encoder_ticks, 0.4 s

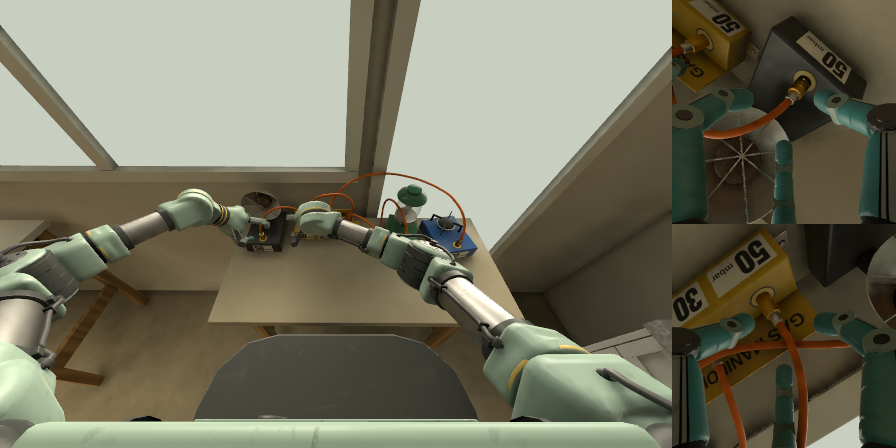R joints 56 -1 -73 68 37 -69 58, 661 111 936, 67 24 -70, 56 46 69, 60, tips 0 -38 146, 33 19 147, -33 19 147. L joints 61 52 -77 88 86 -54 23, 609 278 939, 44 -31 -84, -75 39 -54, 60, tips 0 38 147, 33 -20 146, -33 -19 146. Torso joints 490. Base. Head 0 48. Camera 107 3 1524, 67 0 -75, 0 -100 0
2686,2041,1216,2818,2466,1258,2705,60,0,-38,146,33,19,147,-33,19,147,2745,2637,1170,3053,3022,1428,2306,60,0,38,147,33,-20,146,-33,-19,146,490,0,0,2048,2048,2594

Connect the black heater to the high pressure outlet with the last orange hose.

2760,2033,1285,2902,2754,953,2766,60,0,-38,146,33,19,146,-33,18,147,2872,2669,1136,3148,3147,1204,2435,60,0,38,146,33,-19,146,-34,-20,146,491,0,0,2048,2049,2594
